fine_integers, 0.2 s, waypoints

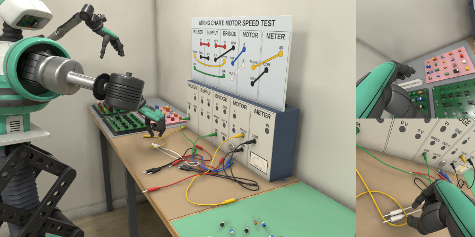R 431 -286 71, 7 7 -100, 66 -75 0, 7, tips 15 31 124, 16 62 126, 6 44 75, -10 41 66, -21 39 60. L 511 112 354, 0 0 -100, -100 0 0, 96, tips 15 12 123, 21 -106 124, 4 -106 125, -13 -107 122, -28 -104 102. Base. Camera -320 -1164 510, 67 67 -31, 70 -71 -1
43145,-28634,7084,-29041,-10881,-1399,712,1488,3097,12446,1555,6217,12555,599,4402,7456,-981,4065,6598,-2105,3934,5987,51095,11222,35375,-22208,22216,-67,9600,1509,1198,12309,2107,-10569,12422,399,-10623,12529,-1252,-10686,12156,-2814,-10440,10220,0,0,0

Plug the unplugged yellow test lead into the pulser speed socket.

44781,-26362,7046,-28446,-12244,-1364,694,1484,3077,12449,1534,6257,12579,595,4387,7450,-986,4062,6606,-2082,3937,5995,51189,11284,35319,-22217,22222,-66,9600,1509,1198,12309,2107,-10569,12422,399,-10624,12529,-1252,-10686,12156,-2814,-10440,10220,9,0,0
